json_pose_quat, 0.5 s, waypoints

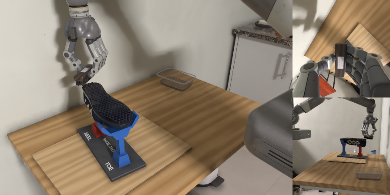R 697 280 238, -1 0 -100, -76 -65 1, 28, tips 0 -28 176, 30 23 178, 0 23 177, -30 24 177. Base. Camera -90 613 588, 70 -52 -49, -60 -80 -1
{"arm": {"position": [0.697, 0.280, 0.238], "rotation": [0.004, 0.907, -0.421, -0.005], "gripper": 0.028, "thumb": [0.000, -0.028, 0.176], "index": [0.030, 0.023, 0.178], "middle": [0.000, 0.023, 0.177], "ring": [-0.030, 0.024, 0.177]}, "base": [0.000, 0.000, 0.000]}

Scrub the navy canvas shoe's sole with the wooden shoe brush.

{"arm": {"position": [0.595, 0.290, 0.236], "rotation": [0.000, 0.909, -0.418, 0.002], "gripper": 0.013, "thumb": [0.000, -0.005, 0.168], "index": [0.030, 0.010, 0.173], "middle": [0.000, 0.008, 0.171], "ring": [-0.030, 0.014, 0.174]}, "base": [0.000, 0.000, -0.001]}
